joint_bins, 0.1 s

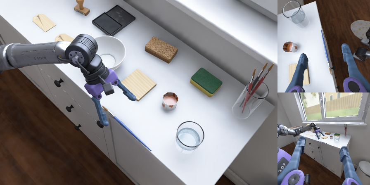R joints 34 32 -11 122 -76 65 -8, 426 -99 1117, 13 99 -7, 92 -15 -36, 100. L joints -9 63 21 111 -92 77 -34, 439 433 896, 42 -42 -80, -71 -71 0, 100. Torso joints 182. Camera 473 62 1638, 3 50 -87, 100 -3 2

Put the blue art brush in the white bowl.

128 128 128 128 128 128 128 255 129 128 127 127 128 128 128 255 128
